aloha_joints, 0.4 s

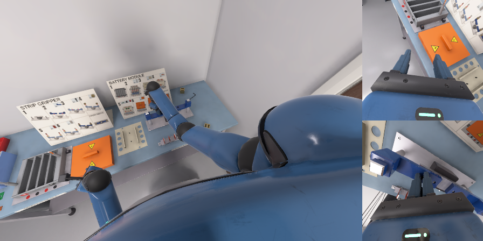R joints -12 39 66 0 -105 153, 642 -100 122, 0 0 -100, 62 -78 0, 9. L joints 0 -23 142 -37 -87 -134, 365 352 180, 43 61 -67, 82 -57 0, 59. Torso joints 745. Base. Camera 95 -28 809, 51 -23 -83, -41 -91 0
[0.005, -0.401, 2.470, -0.650, -1.513, -2.336, 0.63, -0.203, 0.681, 1.145, 0.001, -1.827, 2.671, 0.09, 0.745, 0.000, 0.000, 0.000]

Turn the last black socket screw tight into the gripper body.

[0.006, -0.401, 2.469, -0.650, -1.513, -2.337, 0.63, -0.202, 0.682, 1.144, 0.001, -1.828, 2.957, 0.25, 0.746, 0.000, 0.000, 0.000]
